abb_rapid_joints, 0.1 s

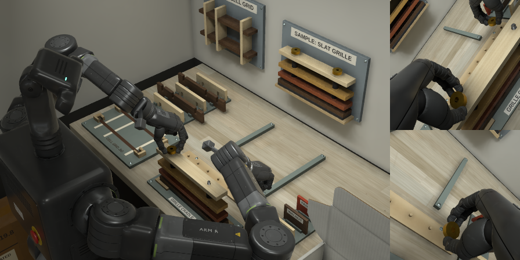R joints 76 43 -82 114 44 -77 69, 494 -137 923, 0 0 -100, 100 6 0, 22, tips 15 27 124, 24 64 125, 7 65 126, -10 40 59, -21 40 54. L joints 101 47 -95 135 61 -72 70, 379 90 1004, 0 0 -100, -91 41 0, 22, tips 16 -27 124, 24 -64 125, 6 -64 125, -10 -43 56, -22 -42 51. Torso joints 298. Base. Camera -300 -1000 2040, 46 65 -61, 79 -61 -6
T_ROB_R: MoveAbsJ [76.1,43.5,-81.7,113.8,43.8,-77.3,68.9], vmax, fine, tool0;
T_ROB_R: g_MoveTo 21.9;
T_ROB_R: Set_thumb [15.2,27.4,124.4];
T_ROB_R: Set_index [23.6,63.9,125.1];
T_ROB_R: Set_middle [6.8,64.7,125.8];
T_ROB_R: Set_ring [-9.5,40.2,59.0];
T_ROB_R: Set_little [-20.9,39.5,53.6];
T_ROB_L: MoveAbsJ [101.2,46.6,-94.7,134.9,61.2,-71.9,70.0], vmax, fine, tool0;
T_ROB_L: g_MoveTo 21.9;
T_ROB_L: Set_thumb [15.7,-27.4,124.2];
T_ROB_L: Set_index [24.3,-64.3,125.3];
T_ROB_L: Set_middle [6.1,-64.4,125.2];
T_ROB_L: Set_ring [-9.9,-42.8,55.5];
T_ROB_L: Set_little [-21.9,-41.8,50.7];
Set_torso [298.0];
Set_base [0.0,0.0,0.0];

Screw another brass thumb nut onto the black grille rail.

T_ROB_R: MoveAbsJ [77.8,46.0,-80.6,116.6,48.9,-73.5,60.0], vmax, fine, tool0;
T_ROB_R: g_MoveTo 7.0;
T_ROB_R: Set_thumb [16.2,42.4,120.4];
T_ROB_R: Set_index [22.6,57.9,124.0];
T_ROB_R: Set_middle [5.8,56.7,122.7];
T_ROB_R: Set_ring [-9.6,41.3,56.8];
T_ROB_R: Set_little [-20.6,39.8,52.3];
T_ROB_L: MoveAbsJ [101.2,46.5,-94.8,134.9,61.1,-72.0,70.1], vmax, fine, tool0;
T_ROB_L: g_MoveTo 7.0;
T_ROB_L: Set_thumb [18.2,-41.5,120.3];
T_ROB_L: Set_index [23.0,-57.1,123.4];
T_ROB_L: Set_middle [6.0,-58.7,122.7];
T_ROB_L: Set_ring [-10.1,-43.1,55.2];
T_ROB_L: Set_little [-21.5,-41.8,50.7];
Set_base [-0.1,0.0,0.0];
